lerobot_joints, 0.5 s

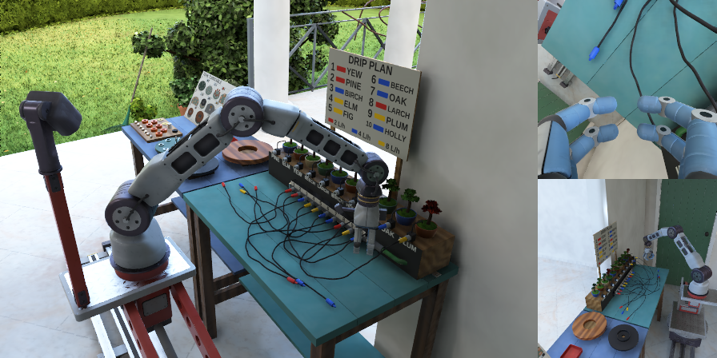R joints 125 43 78 -7 60 -74, -111 -527 142, -8 7 -99, 67 -73 -10, 22, tips 19 -19 131, 18 19 130, -18 19 130, -18 -19 131. Torso joints 408. Base. Camera -831 299 915, 73 -50 -46, -56 -83 0
{"j1.pos": 124.5, "j2.pos": 42.8, "j3.pos": 78.2, "j4.pos": -6.8, "j5.pos": 59.8, "j6.pos": -73.6, "grip.pos": 17, "thumb_x.pos": 18.5, "thumb_y.pos": -18.7, "thumb_z.pos": 130.7, "index_x.pos": 18.4, "index_y.pos": 19.0, "index_z.pos": 130.3, "middle_x.pos": -18.4, "middle_y.pos": 18.8, "middle_z.pos": 130.4, "ring_x.pos": -18.4, "ring_y.pos": -19.1, "ring_z.pos": 130.6, "t1.pos": 408.1, "forward.pos": 0.0, "left.pos": 0.0, "turn_left.pos": 0.0}

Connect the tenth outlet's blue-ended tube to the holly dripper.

{"j1.pos": 126.1, "j2.pos": 39.5, "j3.pos": 86.8, "j4.pos": -9.0, "j5.pos": 58.2, "j6.pos": -53.0, "grip.pos": 17, "thumb_x.pos": 18.5, "thumb_y.pos": -18.6, "thumb_z.pos": 130.7, "index_x.pos": 18.4, "index_y.pos": 19.7, "index_z.pos": 130.2, "middle_x.pos": -18.4, "middle_y.pos": 18.6, "middle_z.pos": 130.3, "ring_x.pos": -18.4, "ring_y.pos": -18.8, "ring_z.pos": 130.5, "t1.pos": 408.1, "forward.pos": 0.0, "left.pos": 0.0, "turn_left.pos": 0.0}
